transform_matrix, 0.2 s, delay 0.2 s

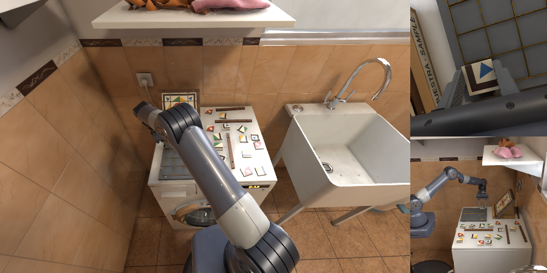R 584 256 49, -3 -37 -93, -100 7 0, 44. Base. Camera 20 146 711, 66 -7 -75, -11 -99 0
matrix: -0.065 -0.997 -0.030 0.584 -0.925 0.072 -0.372 0.256 0.373 0.003 -0.928 0.049; gripper: 0.044
base: 0.000 0.000 0.000

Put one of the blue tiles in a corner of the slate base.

matrix: -0.065 -0.997 -0.030 0.582 -0.925 0.071 -0.373 0.256 0.374 0.004 -0.928 0.041; gripper: 0.039
